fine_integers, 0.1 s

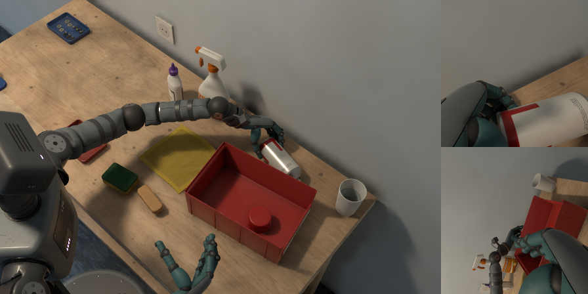R 409 -101 303, -21 97 14, 88 25 -40, 96, tips 15 -12 123, 21 106 124, 4 106 125, -13 107 122, -28 104 102. L 652 310 41, 30 -45 -84, -86 -51 -3, 59, tips 14 -8 124, 21 -82 125, 3 -81 125, -13 -79 121, -28 -83 109. Camera 463 -510 1227, 3 58 -82, 100 -5 0
40907,-10091,30269,-11443,-9383,-7743,9600,1494,-1201,12307,2112,10563,12425,394,10632,12533,-1255,10667,12163,-2815,10435,10223,65208,31006,4118,24249,-13905,7399,5857,1430,-811,12437,2051,-8219,12532,338,-8117,12518,-1269,-7887,12130,-2762,-8324,10945

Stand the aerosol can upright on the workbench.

40882,-10049,30286,-11436,-9385,-7757,9600,1492,-1200,12307,2112,10562,12425,393,10631,12533,-1256,10666,12164,-2815,10434,10224,62717,33238,4140,24182,-13966,7366,4369,1544,-4695,11561,2018,-6159,12227,476,-6784,12227,-1224,-7343,12062,-2763,-8328,10943
